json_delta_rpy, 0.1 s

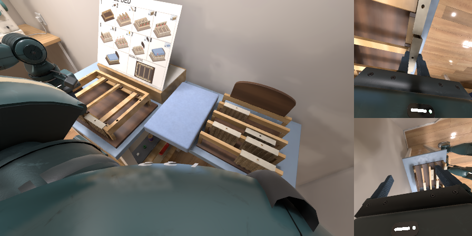R 548 -258 350, 0 0 -100, -100 0 0, 110. L 193 533 96, 0 1 -100, -100 2 0, 20. Base. Head 31 52. Camera 94 39 466, 53 32 -78, 52 -85 0

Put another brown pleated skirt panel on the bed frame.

{"left": {"position": {"x": 1.1, "y": -0.6, "z": -1.2}, "grip": 0.00}}
